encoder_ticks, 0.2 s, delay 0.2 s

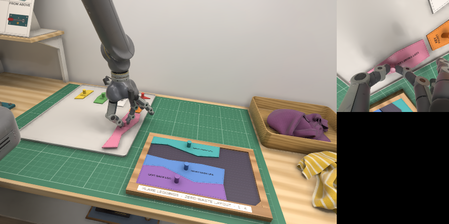R joints 42 31 9 123 -20 28 9, 436 -262 37, 4 -4 -100, 77 -64 5, 8, tips 0 -18 175, 30 114 165, 0 14 177, -30 114 165. Torso joints 710. Camera -227 -450 485, 86 3 -50, 8 -99 8
2530,2402,2149,3442,1825,2365,2155,8,0,-18,175,30,114,165,0,14,177,-30,114,165,710

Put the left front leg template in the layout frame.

2607,2356,2197,3442,1821,2421,2018,0,0,-4,169,30,102,174,0,-6,168,-30,101,174,710
